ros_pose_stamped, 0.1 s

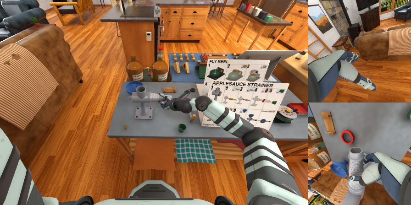R 594 -38 170, 74 67 -1, -1 0 -100, 38, tips 14 14 105, 21 64 105, 7 66 105, -8 37 47. L 407 443 571, 40 28 -87, 57 -82 0, 81, tips 13 10 103, 18 -89 104, 3 -89 105, -11 -90 102. Base. Head 0 50. Camera 132 -1 679, 64 0 -77, 0 -100 0
right_pose: {position: {x: 0.5936, y: -0.0381, z: 0.1698}, orientation: {x: -0.648, y: 0.290, z: -0.282, w: 0.646}}
right_gripper: {position: 0.0381}
right_thumb: {thumb_x: 0.0141, thumb_y: 0.0140, thumb_z: 0.1046}
right_index: {index_x: 0.0206, index_y: 0.0636, index_z: 0.1051}
right_middle: {middle_x: 0.0066, middle_y: 0.0658, middle_z: 0.1047}
right_ring: {ring_x: -0.0084, ring_y: 0.0365, ring_z: 0.0471}
left_pose: {position: {x: 0.4066, y: 0.4433, z: 0.5712}, orientation: {x: -0.924, y: -0.288, z: -0.241, w: 0.076}}
left_gripper: {position: 0.0806}
left_thumb: {thumb_x: 0.0126, thumb_y: 0.0103, thumb_z: 0.1033}
left_index: {index_x: 0.0178, index_y: -0.0890, index_z: 0.1043}
left_middle: {middle_x: 0.0033, middle_y: -0.0895, middle_z: 0.1053}
left_ring: {ring_x: -0.0106, ring_y: -0.0901, ring_z: 0.1021}
base: {forward: 0.0000, left: 0.0000, turn_left: 0.000}
head: {pan: 0.000, tilt: 0.872}

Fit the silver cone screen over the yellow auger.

right_pose: {position: {x: 0.5934, y: -0.0367, z: 0.1700}, orientation: {x: -0.647, y: 0.290, z: -0.281, w: 0.647}}
right_gripper: {position: 0.0388}
right_thumb: {thumb_x: 0.0131, thumb_y: 0.0144, thumb_z: 0.1046}
right_index: {index_x: 0.0206, index_y: 0.0649, index_z: 0.1051}
right_middle: {middle_x: 0.0066, middle_y: 0.0671, middle_z: 0.1047}
right_ring: {ring_x: -0.0084, ring_y: 0.0366, ring_z: 0.0472}
left_pose: {position: {x: 0.4065, y: 0.4439, z: 0.5710}, orientation: {x: -0.924, y: -0.288, z: -0.242, w: 0.076}}
